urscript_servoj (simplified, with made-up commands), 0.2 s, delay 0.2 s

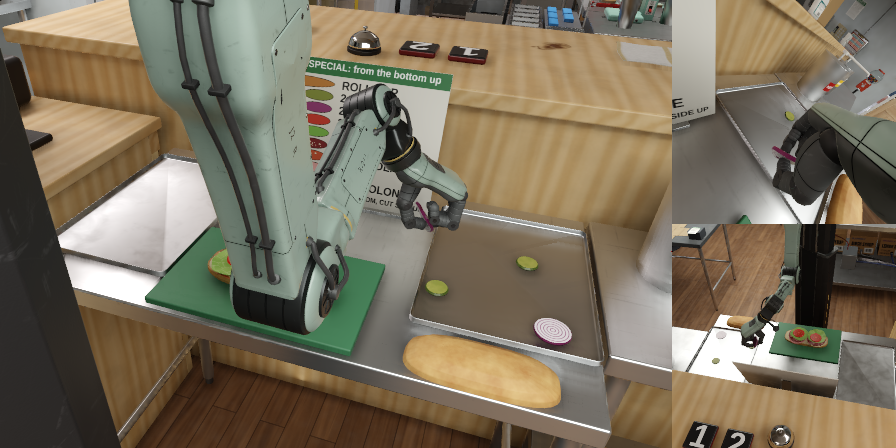R joints -26 9 100 -33 -91 60, 577 131 86, 0 0 -100, 78 -63 0, 0, tips 22 42 129, 26 63 131, 8 53 85, -13 49 76. Torso joints 787. Base. Camera -118 -299 609, 61 58 -54, 70 -71 4
servoj([-0.4618, 0.1519, 1.7377, -0.5817, -1.5858, 1.0448])
rq_move(255)
set_thumb([0.022, 0.042, 0.129])
set_index([0.026, 0.063, 0.131])
set_middle([0.008, 0.053, 0.085])
set_ring([-0.013, 0.049, 0.076])
set_torso([0.787])
set_base([0.000, 0.000, 0.0000])

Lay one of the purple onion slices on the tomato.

servoj([-0.4585, 0.1429, 1.7612, -0.5697, -1.5781, 1.0075])
set_thumb([0.022, 0.044, 0.128])
set_index([0.025, 0.062, 0.130])
set_base([0.000, 0.000, 0.0005])
